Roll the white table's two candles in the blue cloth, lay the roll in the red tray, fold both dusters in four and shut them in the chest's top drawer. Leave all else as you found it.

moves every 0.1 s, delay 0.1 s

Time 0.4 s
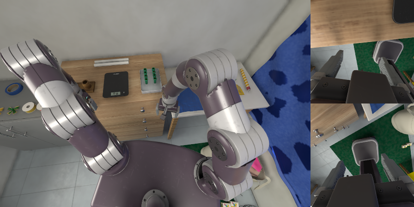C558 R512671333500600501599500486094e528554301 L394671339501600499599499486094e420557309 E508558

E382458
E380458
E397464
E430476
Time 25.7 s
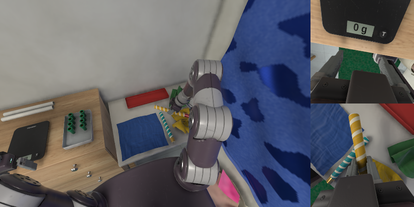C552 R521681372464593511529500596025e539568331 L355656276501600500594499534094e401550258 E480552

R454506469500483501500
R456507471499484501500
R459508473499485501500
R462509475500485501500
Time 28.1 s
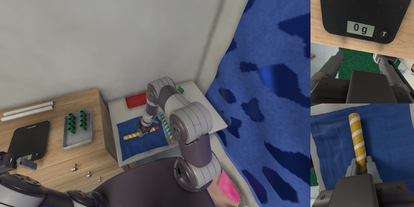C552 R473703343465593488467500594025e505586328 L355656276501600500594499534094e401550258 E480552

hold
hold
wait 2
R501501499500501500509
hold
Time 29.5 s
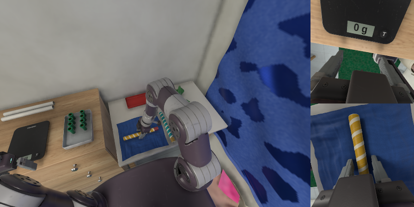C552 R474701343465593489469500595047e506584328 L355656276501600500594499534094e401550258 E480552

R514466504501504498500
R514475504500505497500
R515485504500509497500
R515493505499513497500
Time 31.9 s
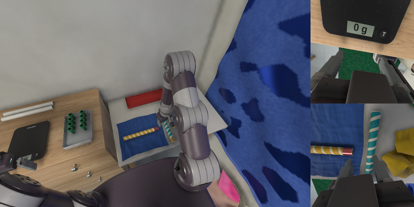C552 R514689356497600503587501550052e519565337 L355656276501600500594499534094e401550258 E480552

R515509502498514498500
R514508501498513498500
R509505501499508499500
hold
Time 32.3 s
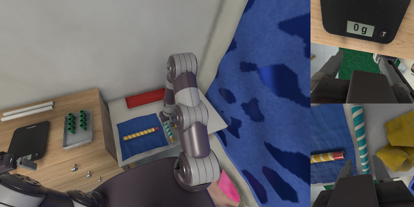C552 R519692356499600500594500535052e522568339 L355656276501600500594499534094e401550258 E480552

hold
R500501499
R500503499500500500497
R501509499
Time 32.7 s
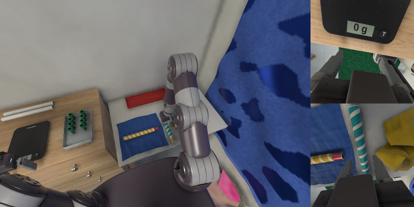C552 R519693356499600500594500534049e522568340 L355656276501600500594499534094e401550258 E480552

R501516500500500500497
R501519500
R501519499500501499497
R501519500
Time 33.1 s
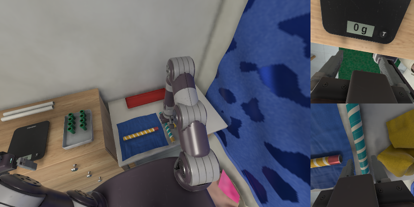C552 R519700356500600500594500533043e521575343 L355656276501600500594499534094e401550258 E480552

R501518499500500500496
R501512499
hold
hold
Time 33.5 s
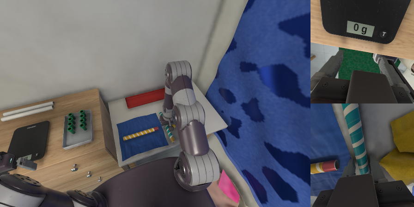C552 R519705356500600500594500533039e521579345 L355656276501600500594499534094e401550258 E480552

R501500499500500500497
hold
R501501500500500500497
hold
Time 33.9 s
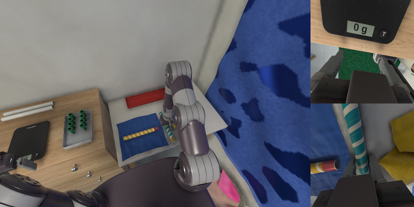C552 R519705356500600500594500533033e521579345 L355656276501600500594499534094e401550258 E480552

R501501499500500500497
hold
R500500500501500500497
R500500500
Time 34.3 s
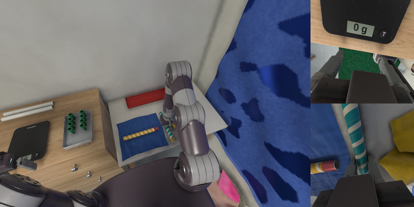C552 R519705357500600500594500533027e521579345 L355656276501600500594499534094e401550258 E480552

R501501499500500500497
hold
R501501499500500500497
hold
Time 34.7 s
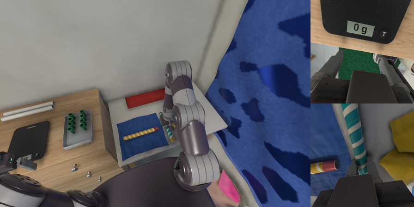C552 R519705356500600500594500533025e521579345 L355656276501600500594499534094e401550258 E480552

hold
hold
R499483498500497500500
R497467497500494500500
R495470496500491501500
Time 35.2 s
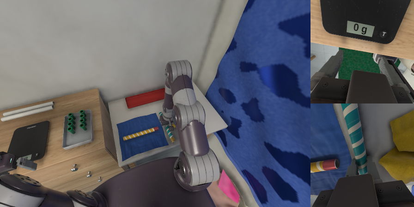C552 R519700356500600500593499536025e521573342 L355656276501600500594499534094e401550257 E480552

R494482495500489501500
R493490495499487500500
R492494494499485500500
R490495493500483500500
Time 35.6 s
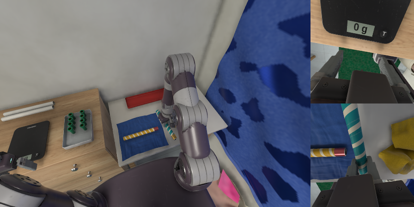C552 R516692355500600500587500549025e519568339 L355656276501600500594499535094e401550258 E480552

R489496491500483500500
R488497491500483500500
R486497491500482501500
R484498490500481501500
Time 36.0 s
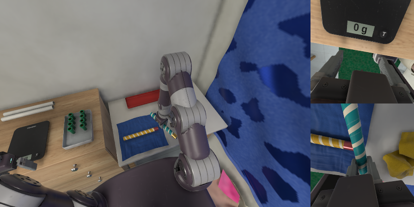C552 R511690351500600500572500569025e515566336 L355656276501600500594499534094e401550258 E480552

R483498490500480500500
R483498490500481500500
R483499489500481500500
R482500489500480501500
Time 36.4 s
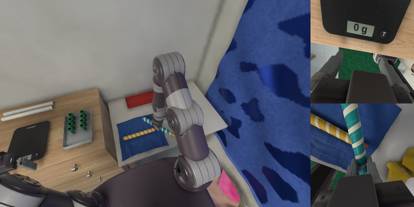C552 R503689347500600500546500589025e508564332 L355656276501600500594499534094e401550258 E480552

R483501489500480501500
R484502490500481500500
R484502490500482500500
R484504490499483500500
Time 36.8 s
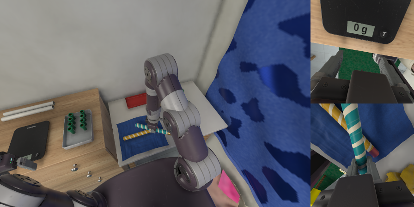C552 R495689343500600500519500598025e501564329 L355656276501600500594499534094e401550258 E480552

R485506491499483501500
R485507491500483501500
R485508492500484501500
R485508492500485500500
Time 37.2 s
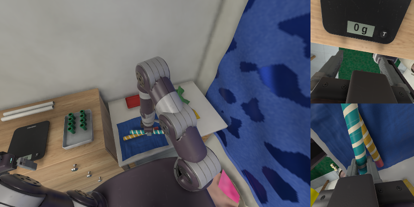C552 R488691339500600500494500600025e495567327 L355656276501600500594499534094e401550258 E480552

R486509492500486500500
R486509492500486501500
R487509493500487501500
R492510495500492500500
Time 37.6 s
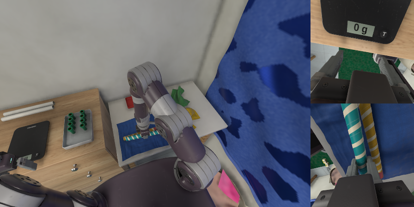C552 R481695335500600500472500596025e489570325 L355656276501600500594499534094e401550258 E480552

R497512497
R500513499
R500513500
R500512500
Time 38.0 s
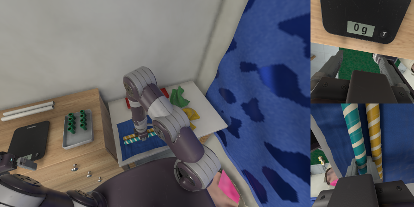C552 R479699335501600499468501595025e487574326 L356656276501600500594499534094e401550258 E480552

R500512499
R500508499
hold
hold
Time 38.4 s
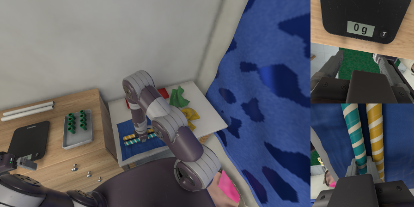C552 R479704334501600499468501595025e485578327 L355656276501600500594499534094e401550258 E480552

hold
hold
R501500498501500501506
R502500498
hold
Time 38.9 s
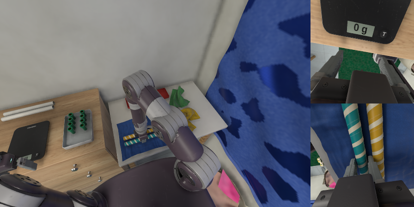C552 R479704334500600501468499595031e485578327 L355656276501600500594499534094e401550258 E480552

R502500499
R501495499
R501489499
R501486499
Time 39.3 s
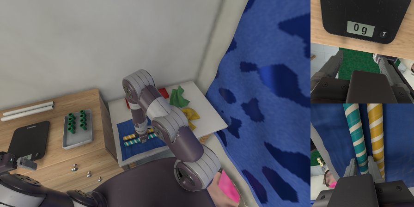C552 R479701334500600500468499595031e486575326 L355656276501600500594499534094e401550258 E480552

R501486500500500500527
R499492505
R497498509500500500540
R496501512500500500540
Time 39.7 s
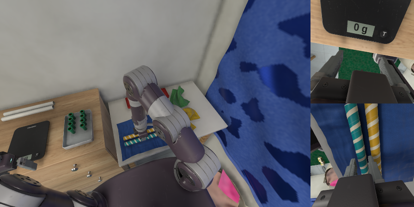C552 R479697336500600501468499595031e487572325 L355656276501600500594499534094e401550258 E480552

R497501510500500500540
R499500506500500500524
R501501502
R501507500
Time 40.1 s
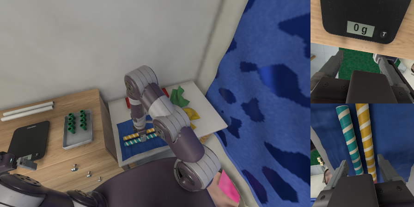C552 R477697339500600500468500595085e488573326 L355656276501600500594499534094e401550258 E480552

R501513499
R501515500
R501515500500500501497
R500509500
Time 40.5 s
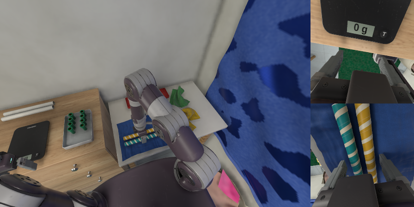C552 R477703339500600500468500595082e487578328 L355656276501600500594499534094e401550258 E480552

R501503500500500500497
R501501501
R500501501500500500497
R500500501
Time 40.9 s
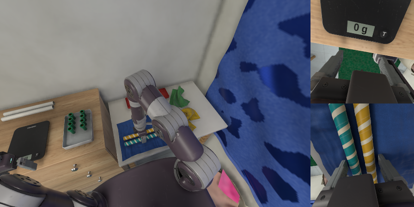C552 R477704339500600500468500595076e486579329 L355656276501600500594499534094e401550258 E480552

R500500501500500501497
hold
R501501501501500500497
R501501501
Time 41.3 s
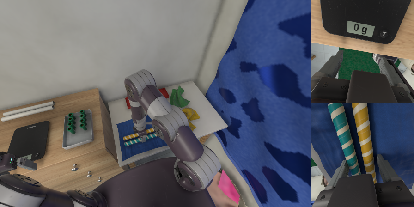C552 R477703340499600500468500595070e487579329 L355656276501600500594499534094e401550258 E480552

R500501501500500500497
R500501501
R501501501500500500497
hold
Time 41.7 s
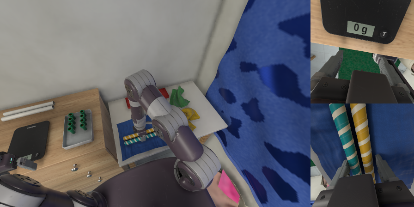C552 R477703341500600500468500595064e487579329 L355656276501600500594499534094e401550258 E480552

R501500500500499500497
hold
R501501500500500500497
hold
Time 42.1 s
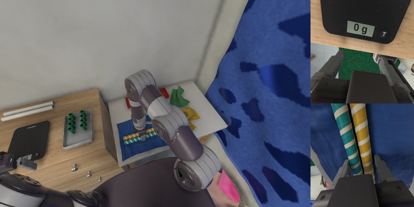C552 R477703341500600500467500594058e487579329 L355656276501600500594499534094e401550258 E480552

R501501499500500500497
hold
R501500499500500500496
hold
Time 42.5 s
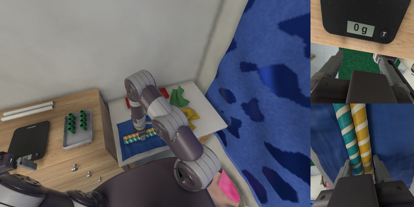C552 R477703341500600500467500595051e487579329 L355656276501600500594499534094e401550258 E480552

R501501500
R501499500500501501516 L505500500500500500497
R501490499500502501500 L517500502
R502481499500503500500 L529499504500500500496
